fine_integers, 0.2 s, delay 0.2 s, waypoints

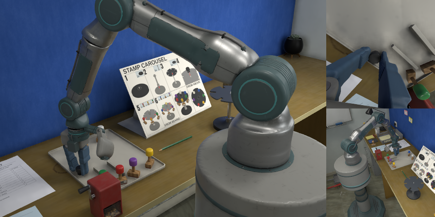R 557 256 21, 0 -1 -100, -87 -49 0, 27. Base. Camera -465 636 755, 74 -52 -43, -58 -81 -1
55712,25644,2147,27113,-15759,61,2712,0,0,0

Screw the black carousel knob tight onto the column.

55666,24667,5354,27059,-15886,-116,67,105,80,0
